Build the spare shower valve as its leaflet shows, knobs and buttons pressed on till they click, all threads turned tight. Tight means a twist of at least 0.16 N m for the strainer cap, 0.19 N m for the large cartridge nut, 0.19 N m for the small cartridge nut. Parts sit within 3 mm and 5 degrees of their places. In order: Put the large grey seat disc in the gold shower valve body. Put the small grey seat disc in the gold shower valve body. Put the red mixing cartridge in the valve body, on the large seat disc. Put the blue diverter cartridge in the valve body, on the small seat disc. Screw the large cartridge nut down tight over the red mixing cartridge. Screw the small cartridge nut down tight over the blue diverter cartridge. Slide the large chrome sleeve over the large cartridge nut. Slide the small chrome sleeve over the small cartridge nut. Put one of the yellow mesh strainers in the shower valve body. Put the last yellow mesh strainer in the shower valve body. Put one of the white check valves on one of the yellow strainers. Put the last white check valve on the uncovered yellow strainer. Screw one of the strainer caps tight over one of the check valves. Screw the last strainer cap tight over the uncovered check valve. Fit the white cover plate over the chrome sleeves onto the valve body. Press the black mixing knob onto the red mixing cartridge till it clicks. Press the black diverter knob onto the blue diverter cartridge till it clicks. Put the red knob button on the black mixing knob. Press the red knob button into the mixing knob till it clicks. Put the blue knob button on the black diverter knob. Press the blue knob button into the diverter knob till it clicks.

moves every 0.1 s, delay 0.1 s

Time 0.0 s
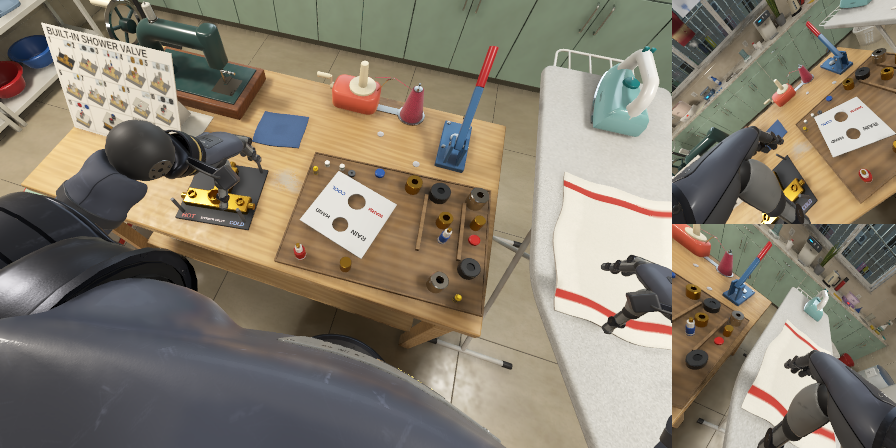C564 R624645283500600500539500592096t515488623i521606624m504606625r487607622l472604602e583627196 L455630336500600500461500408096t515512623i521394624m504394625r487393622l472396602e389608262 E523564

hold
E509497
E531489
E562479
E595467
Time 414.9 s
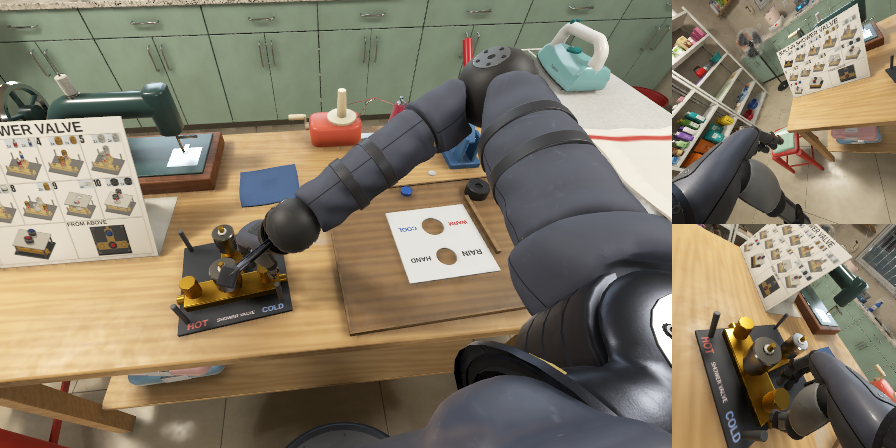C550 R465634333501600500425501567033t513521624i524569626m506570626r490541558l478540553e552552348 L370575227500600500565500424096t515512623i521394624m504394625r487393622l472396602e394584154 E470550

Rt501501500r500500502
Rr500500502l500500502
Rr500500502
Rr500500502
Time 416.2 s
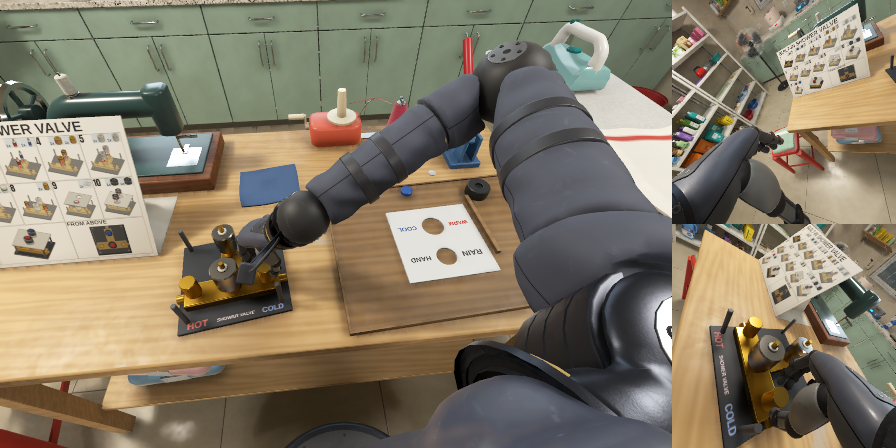C550 R466634334500600500416500555031t515524624i523569626m506570626r490540566l479539559e555552348 L370575227500600500565500424096t515512623i521394624m504394625r487393622l472396602e395584154 E470550

R499500500500503500500t500499500i500494500m500494500
R499500500500504500500t500501499i500498499m500498499
R500501500500507500500t502515496i499493498m500494497r500501499l500500499
R500501499500516500500t504530490i498488495m500489494r500500497l500500497
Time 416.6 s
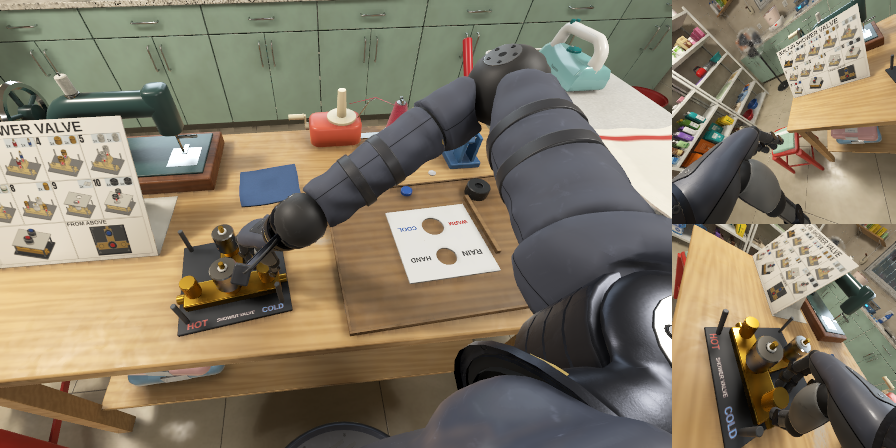C550 R465634334500600500420500560025t514524625i524564626m506564626r490540566l479539559e554553348 L370575227500600500565500424096t515512623i521394624m504394625r487393622l472396602e395584154 E470550

R500500500500524500500t505538485i497483494m499483492e480506501
R500500500500531500500r500500497l501501497
R499500500500536500500i498482493r500500497
R499500501500539499500i498482493r500500497l501501498e464511498
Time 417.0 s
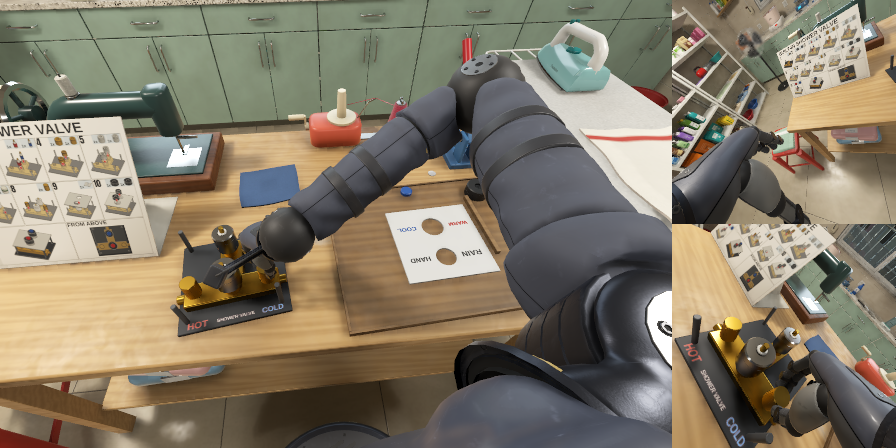C550 R466635333500600500443500582021t514527624i523563625m506563625r490540563l479540556e547556348 L370575227500600500565500424096t515512623i521394624m504394625r487393622l472396602e395584154 E470550

R500500501500538499500r500500497l500500498
R499500500501533500500
R499500500500528500500t507536485r500501497l500500498
R500500501500526500500e480510495
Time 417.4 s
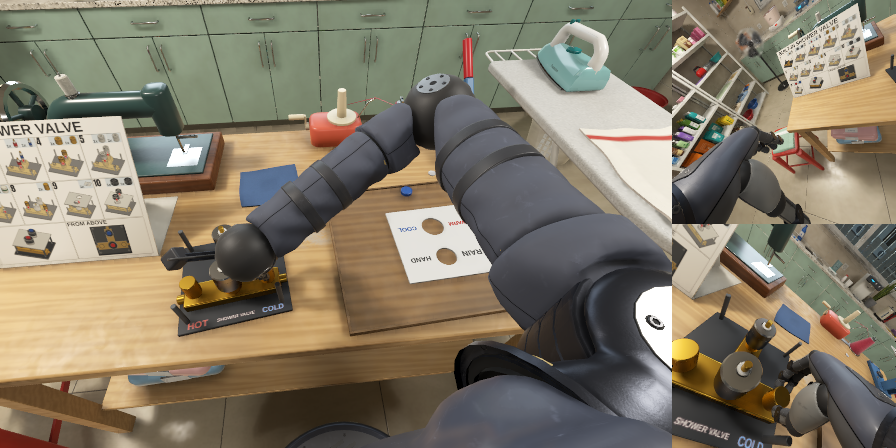C550 R466635334500600500489500599021t513527624i524563625m506564625r490540560l479540554e534562347 L370575227500600500565500424096t515512623i521394624m504394625r487393622l472396602e395584154 E470550

R500500501500526500500
R499500500500526499500t508536485r499501499l500501499e479498495
R499500500500525499500e477486495
R500500500500525500500e477483494
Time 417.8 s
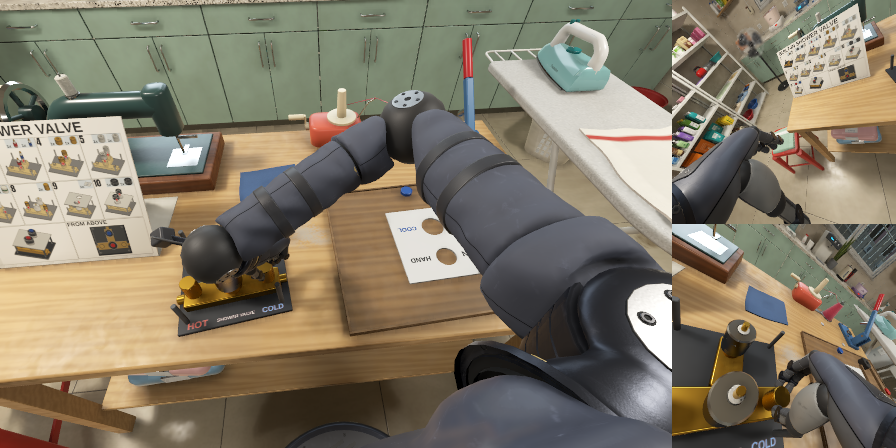C550 R466635334500600500533500595021t513527624i524563625m505564625r490541557l479541552e525565345 L370575227500600500565500424096t515512623i521394624m504394625r487393622l472396602e395584154 E470550

R500499500500524500500r500501499e483487495
R499499501500515500500
hold
R499499501500501500500
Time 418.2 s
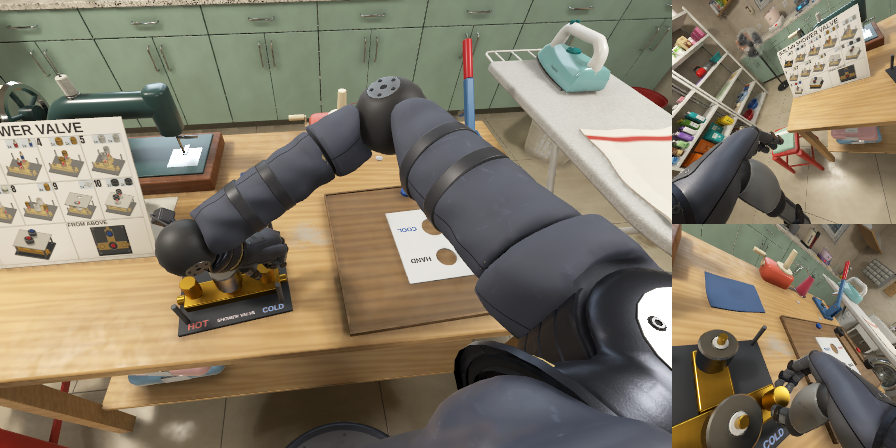C550 R466635333500600500559500581021t514528624i524563625m505564625r490542557l478541552e519560343 L370575227500600500565500424096t515512623i521394624m504394625r487393622l472396602e395584154 E470550

hold
Rt505527490i497486495m500487494
Rt502510498i499495499m500495499
Rt500499500i500501500m500501500
Rt500498500i500502500m500502500
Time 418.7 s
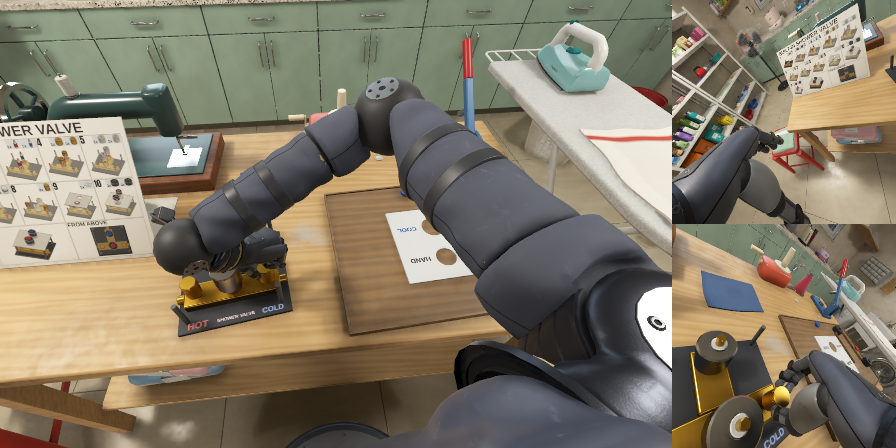C550 R466635334500600500561500579023t514527624i524564625m506564626r490542556l478541551e518560343 L370575227500600500565500424096t515512623i521394624m504394625r487393622l472396602e395584154 E470550

Rt500497500i500503500m500503500
R500500500t501497500i500504500m500504500
Rt501497500i500504500m500504500r500500503l500499502
Rt501499500r500499504l500498506
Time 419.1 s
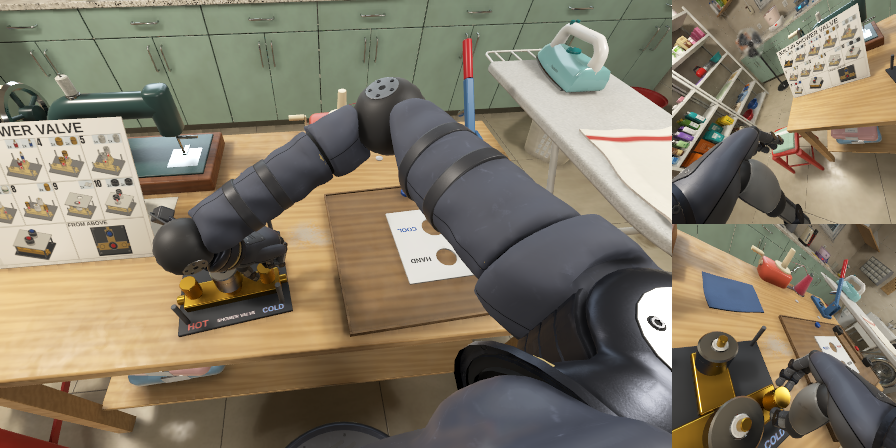C550 R466635334500600500561500579030t514523624i524568625m506569626r490542556l478541551e518560343 L370575227500600500565500424096t515512623i521394624m504394625r487393622l472396602e395584153 E470550

Rr500498507
Rm501500500r500499505l500500502
Rr500499505l501500502
Rr500500502
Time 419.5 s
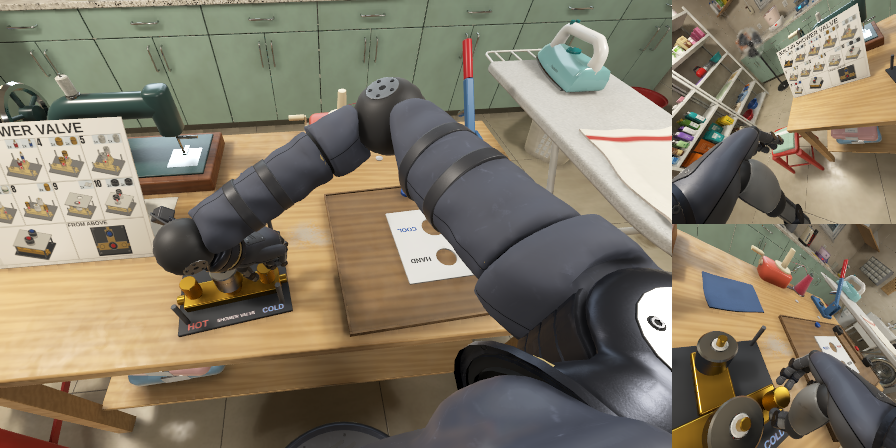C550 R466635334500600500561500579033t515522624i524570625m506571626r490540564l478540557e518560343 L370575227500600500565500424096t515512623i521394624m504394625r487393622l472396602e395584153 E470550

Rr500500502
Rl500500501
Rl500500501
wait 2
R500499500500494500500e502495501
R500498500500488500500
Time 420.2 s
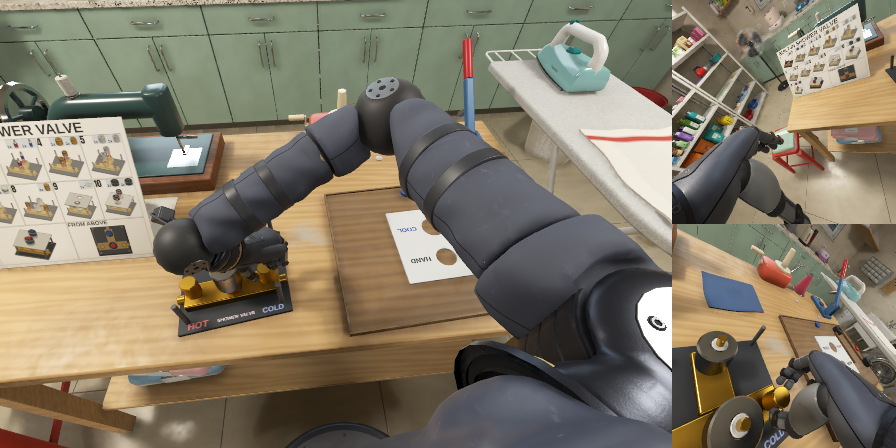C550 R466635334500600500560500580033t515522624i524570625m507570626r490540566l478539559e518560343 L370575227500600500565500424096t515512623i521394624m504394625r487393622l472396602e395584153 E470550

R500499500500481500500
R500500500500475500500e511487504
R501500500500470500500
R500499500500468500500
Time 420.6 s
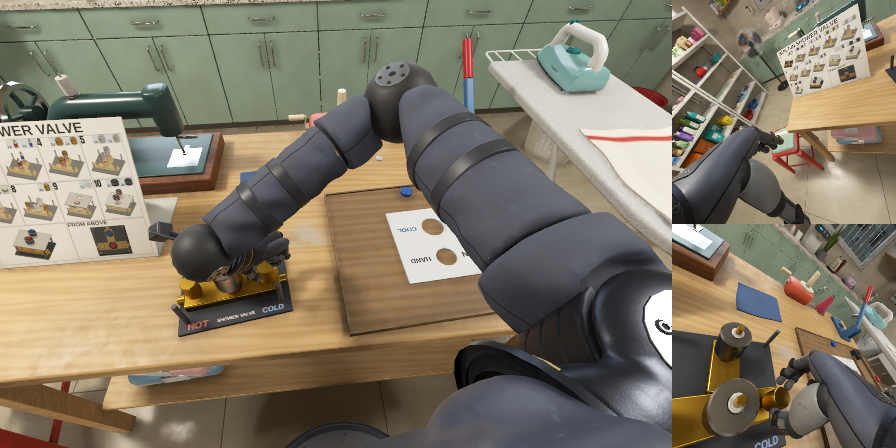C550 R465635334500600500532500595033t515522624i524570625m507570626r490540566l478539559e521556344 L370576227500600500565500424096t515512623i521394624m504394625r487393622l472396602e395584153 E470550

R500500500500468501500
R500500500500471501500e520488504
R501499499500482500500
hold
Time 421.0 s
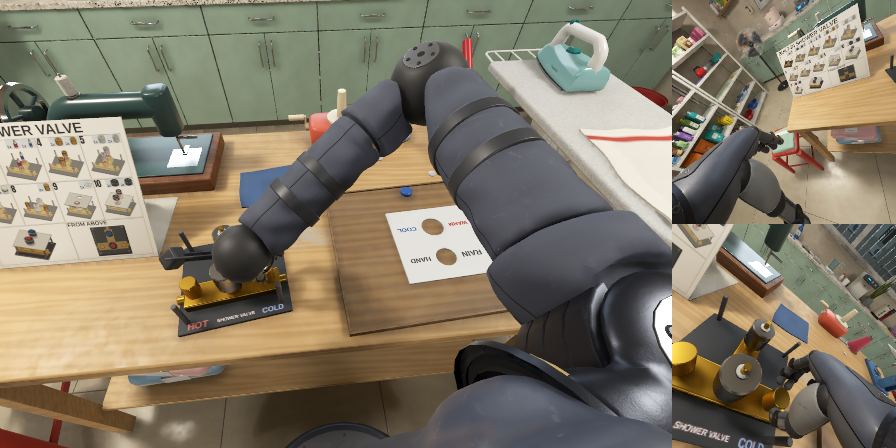C550 R465635334500600500488500599033t515522624i524570625m507570626r490540566l478539559e529551346 L370575227500600500565500424096t515512623i521394624m504394625r487393622l472396602e395584153 E470550

R500500500
hold
Rt500504500i500495500m500495500
R500501500500502500500t500505500m500494500
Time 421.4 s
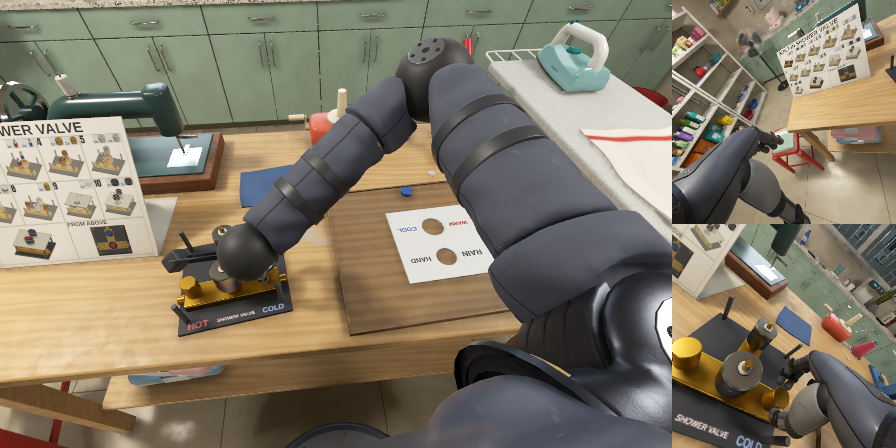C550 R466634334500600500486500599033t515522624i524570625m507570626r490540566l478539559e531550346 L370575227500600500565500424096t515512623i521394624m504394625r487393622l472396602e395584154 E470550

R500501500500503500500t500505500i500495500m500494499
R499501500500503500500t500499500i500494500m500494499
R499500500500503500500i500497500m500499500
R500500500500505500500t502515496i499494498m499493497r500500499
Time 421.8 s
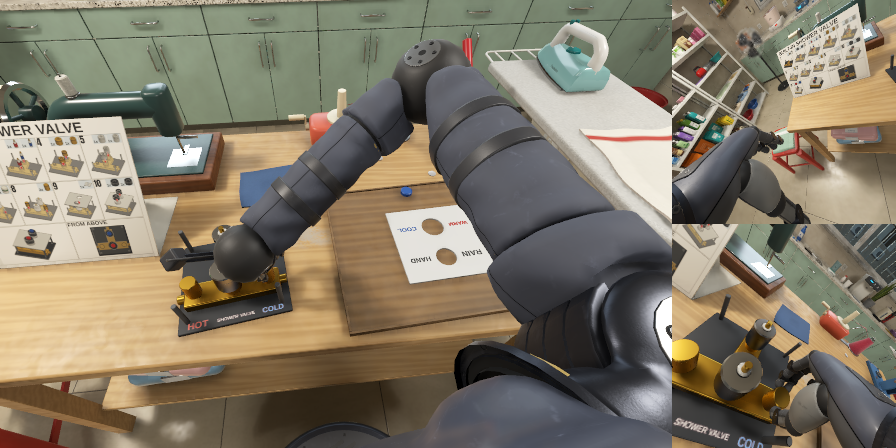C550 R465635334500600500490500599025t514524625i524564626m507565626r490540566l478539559e530551346 L370575227500600500565500424096t515512623i521394624m504394625r487393622l472396602e395584154 E470550

R500500500500508500500t503529491i498489496m499488495r500500497l500500498
R500500500500515500500t505538485i497484494m499483492l501500497
R500500500500523500500i497484494r500500497
R500500501500525500500t505536485i497483494m499482492r500500497l501501498e484507496
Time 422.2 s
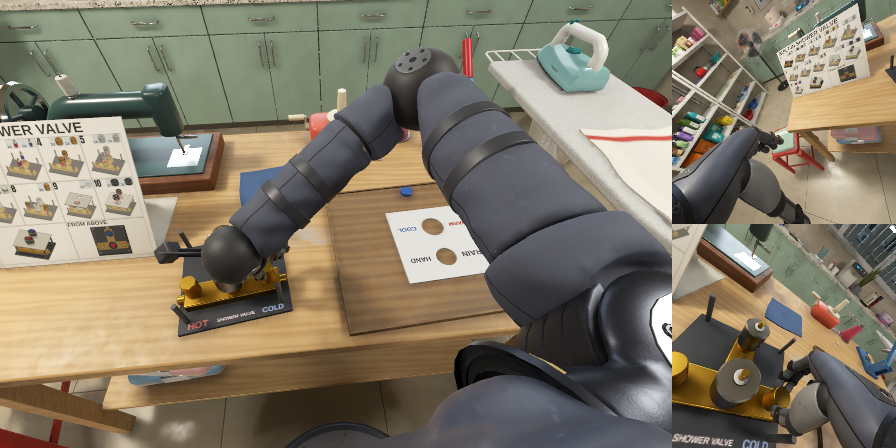C550 R465635334500600500507500600021t514527624i524563625m506564625r490540563l479539557e527553346 L370575227500600500565500424096t515512623i521394624m504394625r487393622l472396602e395584154 E470550

R500500501500523500500r500500497l501501498
R501500500500522500500t508536485r500500497l500500498
R501500500500522500500r500500497l500500498
R501500500500521500500
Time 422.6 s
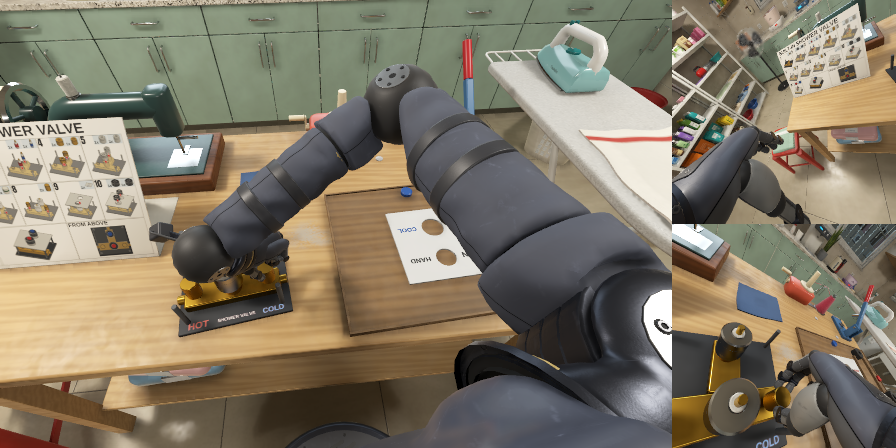C550 R465635334500600500541500591020t511528624i525561625m505565625r490540560l479540554e521557344 L370576227500600500565500424096t515512623i521394624m504394625r487393622l472396602e395584153 E470550

R502500500500520500500t510536485m500481491r500501498l500501498
R502500500500513500500
hold
Rt512536485m501480491r500501498l500501499
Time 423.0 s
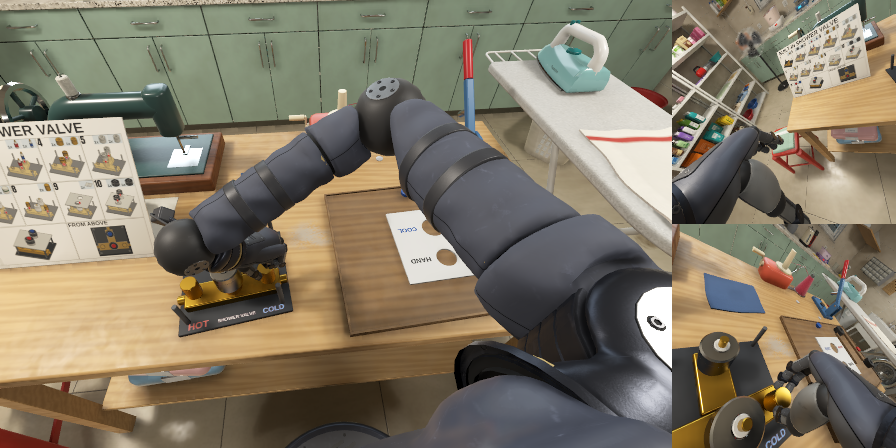C550 R465635334500600500561500579020t510528624i525560625m504565626r490541558l478541552e519560343 L370576227500600500565499424096t515512623i521394624m504394625r487393622l472396602e395584153 E470550

R502500499
R501500500
Rt511536484r499502499
R500500500
hold
Rt510532488i496487495m498483493
Rt505514496i498495498m499492497
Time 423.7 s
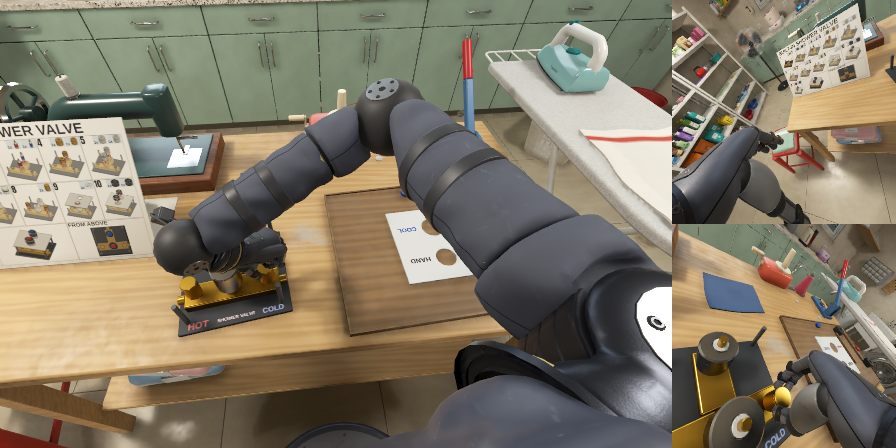C550 R465635334500600500561500580020t512528624i525561625m506565626r490543556l478542551e518560343 L370576227500600500565500424096t515512623i521394624m504394625r487393622l472396602e395584153 E470550

Rt500499500i500501500m501500500
Rt500498500i500502500m501502500
Rt500497500i500503500m501503500
Rt500497500i500503500m500504500
Rt502496500i500508500m500505500r500500503l501498502
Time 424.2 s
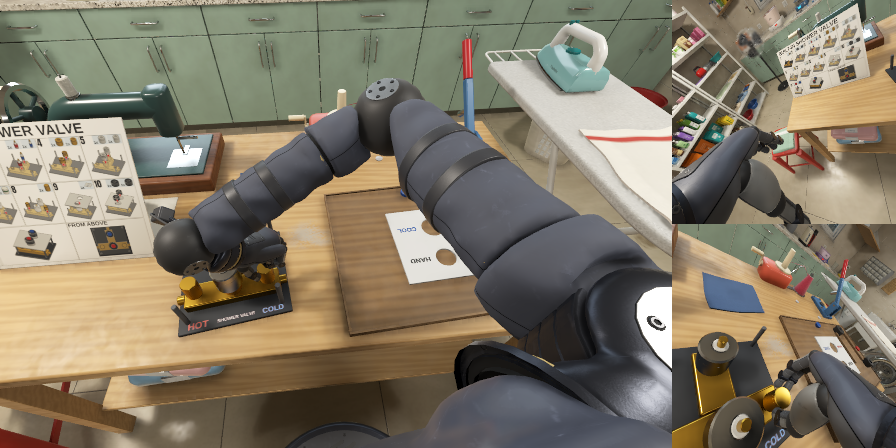C550 R465635334500600500561500579027t511524624i526564625m507568626r490543556l478542551e518560343 L370576227500600500565500424096t515512623i521394624m504394625r487393622l472396602e395584153 E470550

Rt503498500i499506500m499502499r500498505l500499503
Rt503500500r501496505l501498505
Ri499501500r500498505l500499504
Ri499500500r500500504
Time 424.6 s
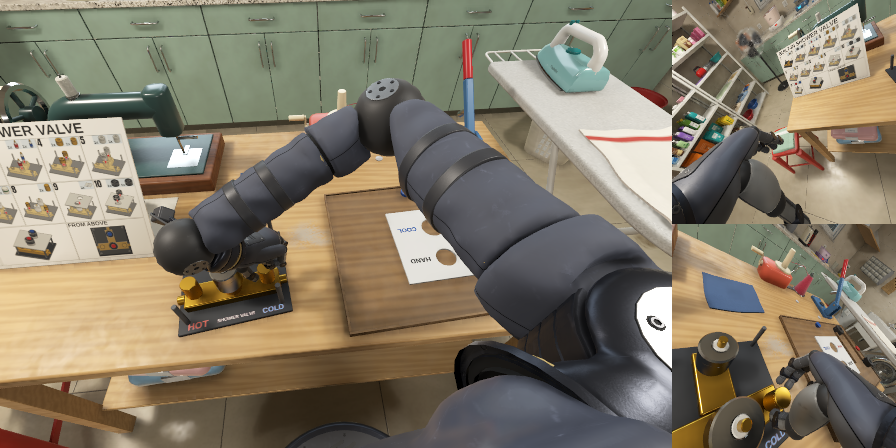C550 R465635334500600500561500579034t514522624i525570625m506571625r490540561l479540555e518560343 L370576227500600500565500424096t515512623i521394624m504394625r487393622l472396602e395584153 E470550

Rr500501503l500500502
Rr500500502
Rr500500502l500500502
hold
Rr500500501l501500501
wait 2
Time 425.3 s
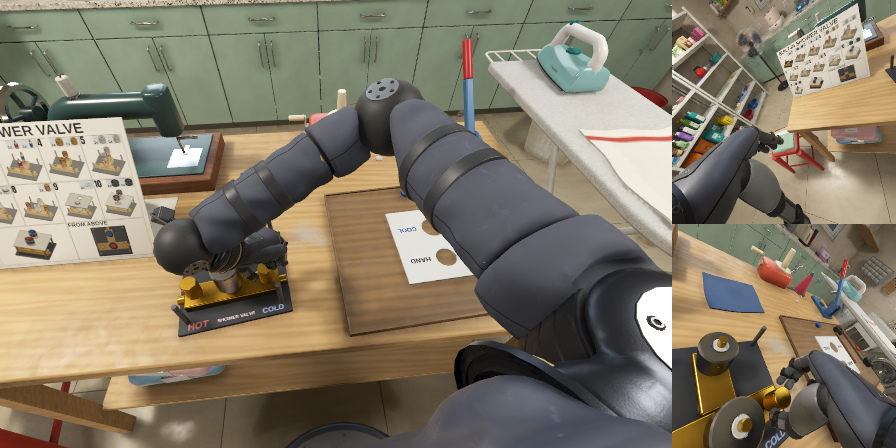C550 R465635334500600500561500579033t514523624i524570625m506571625r490540566l479540559e518560343 L370576227500600500565500424096t515512623i521394624m504394625r487393622l472396602e395584153 E470550

hold
hold
R500499500
R499499500
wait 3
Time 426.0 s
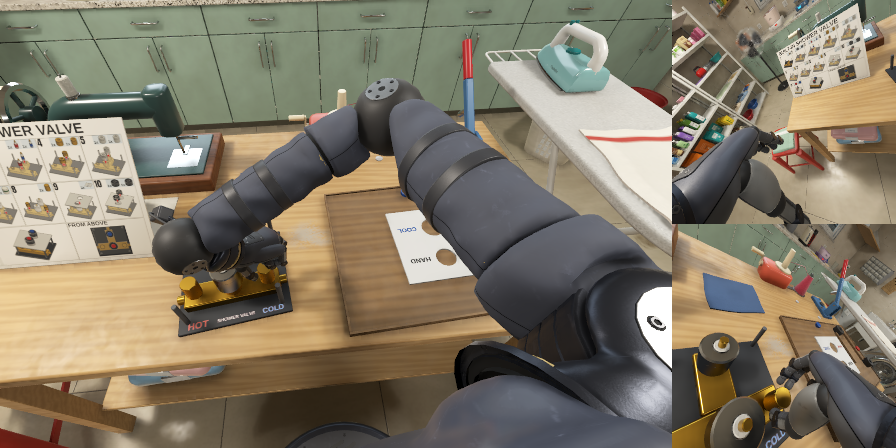C550 R465635334500600500561500579033t514523624i524570625m506571625r490540566l479540559e518560343 L370576227500600500565500424096t515512623i521394624m504394625r487393622l472396602e395584153 E470550

R501499500500498500500
R502499499500496500500
R502499499500492500500
R501499500500487500500
R500500501500480500500
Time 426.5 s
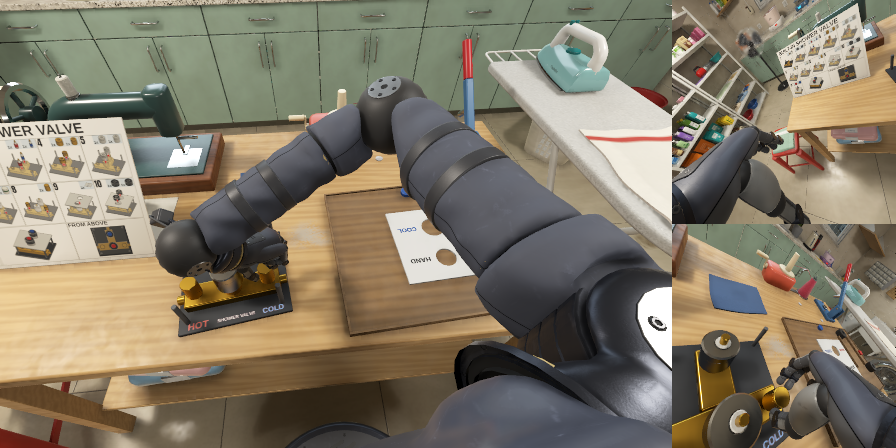C550 R466635333500600500555500583033t514523624i524570625m506571625r490540566l479540559e519560343 L370576227500600500565500424096t515512623i521394624m504394625r487393622l472396602e395584153 E470550

R500500500500474500500
R500500499500467500500e517486505
R500500500500463500500
R501499500500475500500
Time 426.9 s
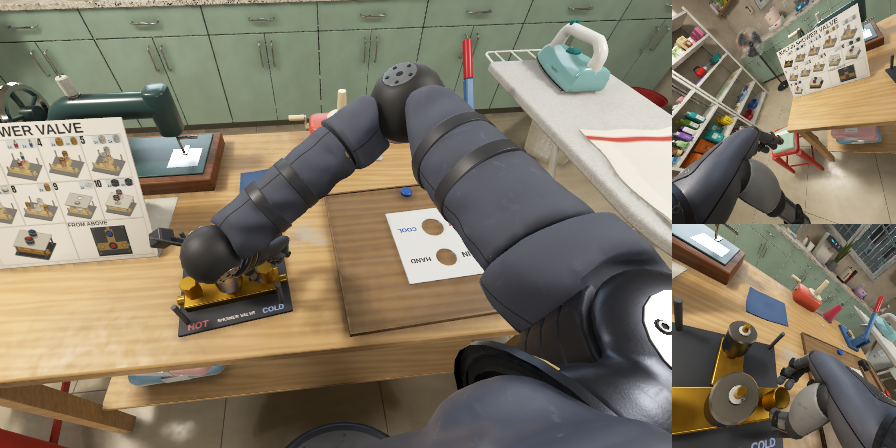C550 R465634334500600500520500598033t514523624i524570625m506571625r490540566l479540559e524555345 L370575227500600500565500424096t515512623i521394624m504394625r487393622l472396602e395584154 E470550

hold
R500500500500499500500
hold
Rt501503500i500496500m500496500
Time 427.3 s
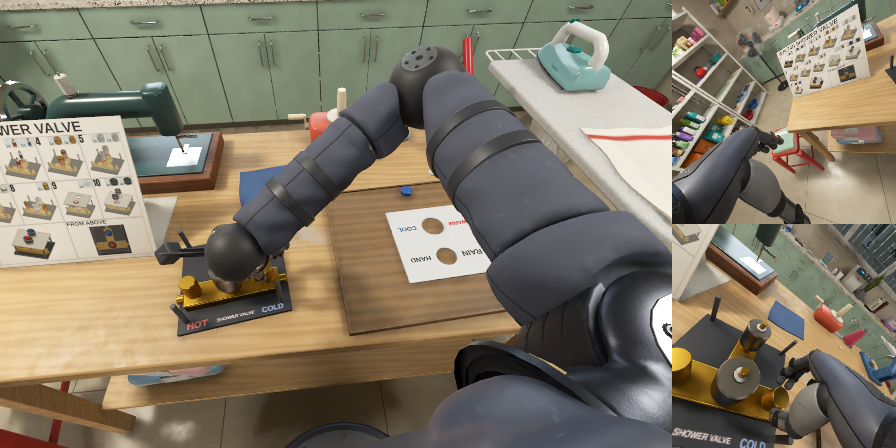C550 R465634334500600500497500600033t514523624i524570625m506571625r490540566l479540559e529552346 L370575227500600500565500424096t515512623i521394624m504394625r487393622l472396602e394584154 E470550

R500501500500502500500t501504500m500495500
R500501500500504500500t500504500i500495500m500495500
R500501500500504500500t500499500i500495500m500495500
R500500500500503500500i500495500m500499500
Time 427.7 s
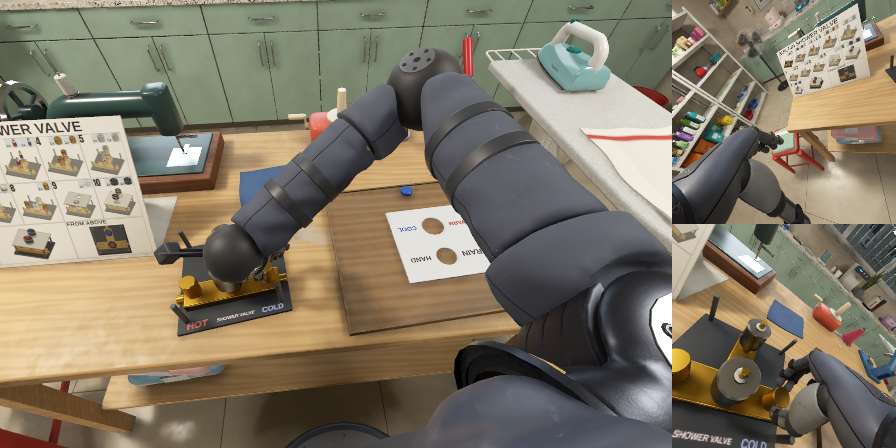C550 R465634334500600500500500600027t515525624i524566625m506567625r490540566l479540559e528553346 L370575227500600500565500424096t515512623i521394624m504394625r487393622l472396602e394584154 E470550

R500500500500504500500i500498500m500501500
R500500499500508500500t501514497i499495498m500494497r500500499l500500499e494501499
R500500499500516500500t502525493i498490496m499488495r500500497l500500497
R500500500500523500500t502517496i498492497m500491497
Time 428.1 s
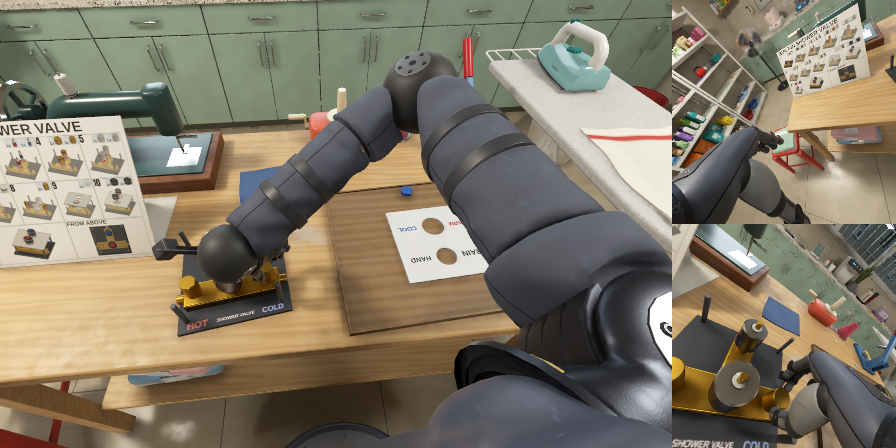C550 R465634334500600500506500600026t515524624i524563626m506566625r490540566l479540559e526554345 L370575227500600500565500424096t515512623i521394624m504394625r487393622l472396602e395584153 E470550

R501500500500522500500t503518495i498491497m500490496r500500497l501500497e488507497
R501500500500518500500t506521494i498490497m500488496r500500497
R501500500500516500500t507525492i498488496m499486495l501501498
R501500500500516500500t509529489i498487495m499484493r500500497l500500498
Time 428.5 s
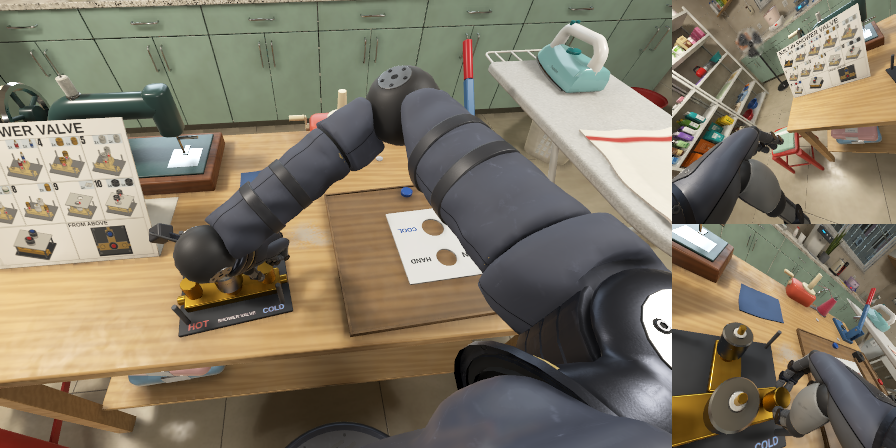C550 R465635334500600500538500593022t511527624i524562625m507566625r490540562l479540555e522558344 L370576227500600500565500424096t515512623i521394624m504394625r487393622l472396602e395584153 E470550

R501500500500517500500t511532488i497486495m498482492l500500498
R501500499500516500500t512533486i497485494m498481491r500501497l500500498
R501500499500510500500t513533486l500501498
Rr500501498
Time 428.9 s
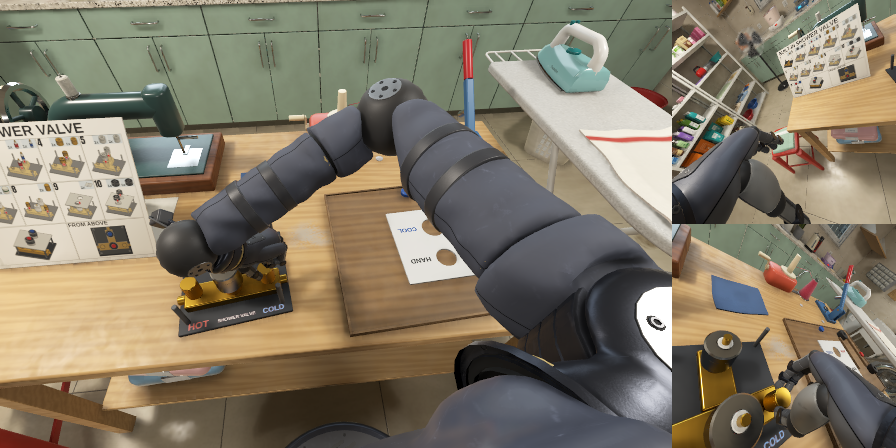C550 R465635334500600500558500581021t511528623i524561624m506566625r490540559l479540553e519561343 L370576227500600500565499424096t515512623i521394624m504394625r487393622l472396602e395584153 E470550

hold
Rr499501499l500501499
R501500500500500500500
hold
Rt511532486r500501499
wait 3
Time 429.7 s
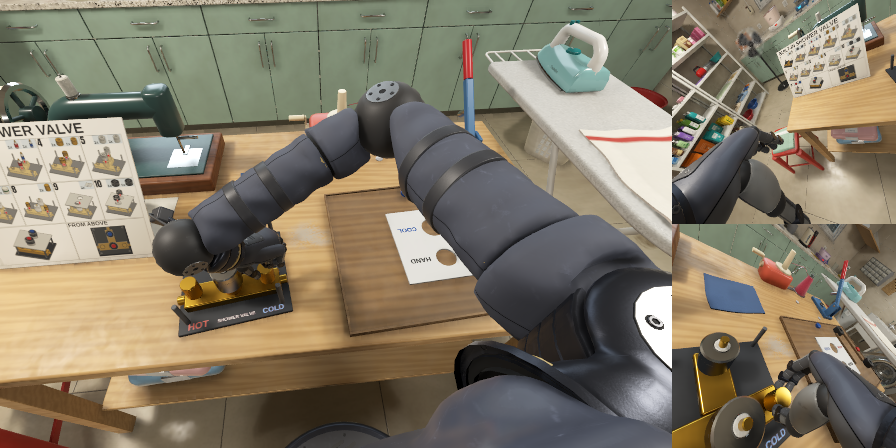C550 R465635334500600501560500580020t514528623i525561624m505566625r490543556l478542551e518561343 L370576227500600500565500424096t515512623i521394624m504394625r487393622l472396602e395584153 E470550

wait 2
Rt509530488i497486495
Rt505515496i498493498m500491497
Rt500499500i500501500m500500501
R500500500t500499500i500502500m500502500
Rt500498500i500503500m500503500
Rt500497500i500503500m500503499
Rt501496500i499505500m500504500r500499502l500499502
Rt501498500i499505500m500501499r500499504l500499503
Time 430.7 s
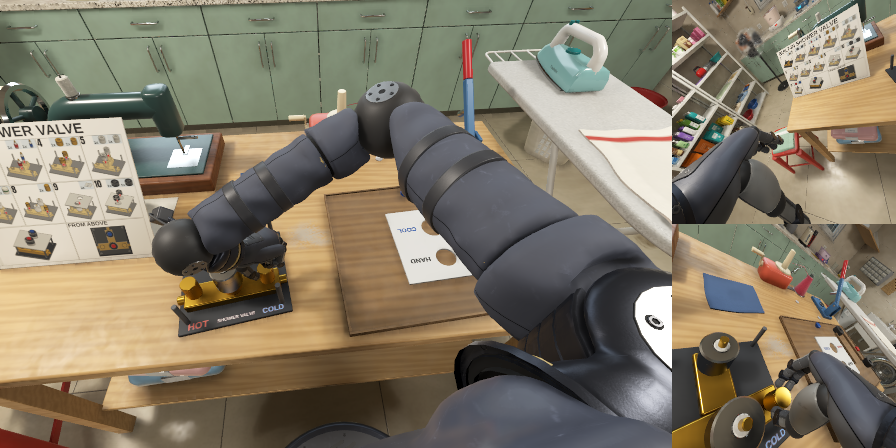C550 R465635334500600501561500579027t513525624i525565625m505569626r490543556l478542551e518561343 L370576227500600500565500424096t515512623i521394624m504394625r487393622l472396602e395584153 E470550

Rm501500500r500497505l501497504
Rr500499506l501499505
hold
Rt501500501i500501501r500501503l500500503
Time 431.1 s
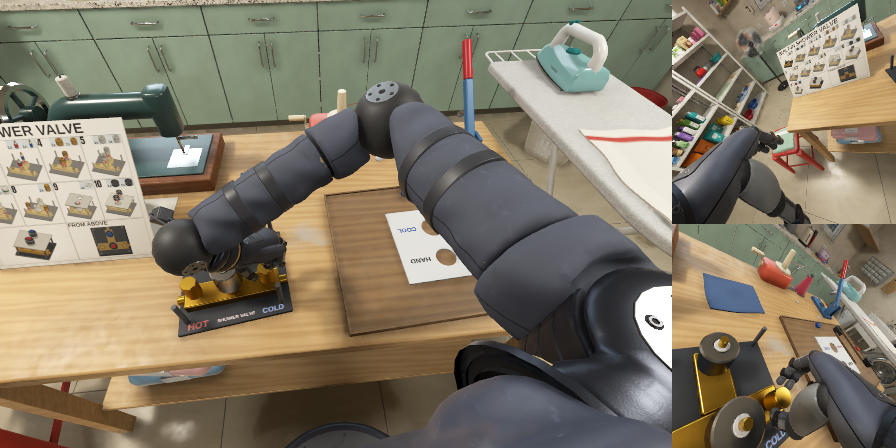C550 R465635334500600500561500579032t514523624i524570625m506571625r490540562l479539555e518561343 L370576227500600500565500424096t515512623i521394624m504394625r487393622l472396602e395584153 E470550

Rr500500502
Rr500500502l500500502
hold
Rr500500501
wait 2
R501491500e501488501
